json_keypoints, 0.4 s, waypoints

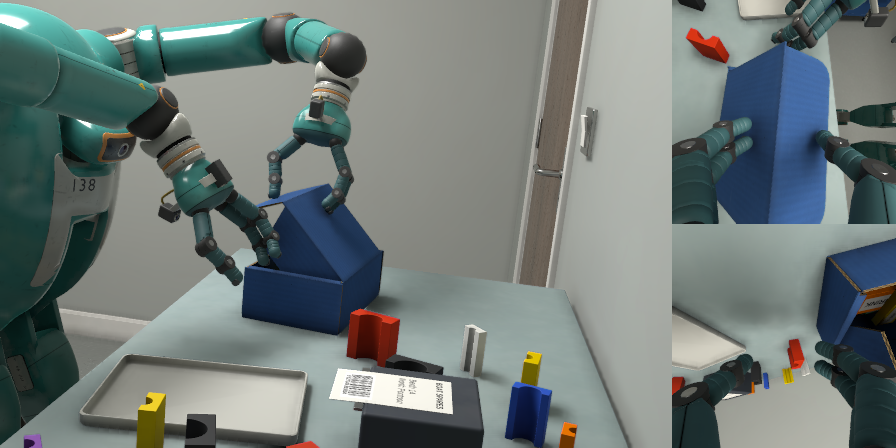R 491 -201 108, 64 1 -76, 15 98 15, 68, tips 0 -43 145, 12 42 147, -12 42 146. L 496 -3 167, -8 -42 -90, -100 0 8, 70, tips 0 44 145, 12 -43 146, -12 -43 146. Base. Camera 851 -1198 393, -24 95 -21, 96 26 9
{"right": {"points": [413.9, -202.3, 199.5, 484.6, -243.5, 101.3, 498.0, -157.9, 114.2], "thumb": [0.0, -43.0, 145.3], "index": [11.5, 41.8, 146.6], "middle": [-11.5, 41.6, 146.4]}, "left": {"points": [505.0, 46.9, 276.1, 451.1, -3.3, 171.2, 540.6, -3.4, 163.8], "thumb": [0.0, 44.1, 145.1], "index": [11.5, -42.9, 146.2], "middle": [-11.5, -42.7, 146.4]}, "base": [0.0, 0.0, 0.000]}

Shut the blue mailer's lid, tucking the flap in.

{"right": {"points": [441.3, -218.4, 204.7, 491.1, -245.7, 87.6, 499.4, -148.2, 111.9], "thumb": [0.0, -51.1, 145.3], "index": [11.5, 49.4, 146.7], "middle": [-11.5, 49.3, 146.5]}, "left": {"points": [505.1, 46.9, 275.9, 450.9, -3.3, 171.1, 540.9, -3.4, 163.6], "thumb": [0.0, 44.0, 145.1], "index": [11.5, -43.3, 146.2], "middle": [-11.5, -43.7, 147.4]}, "base": [-0.1, 0.1, 0.000]}
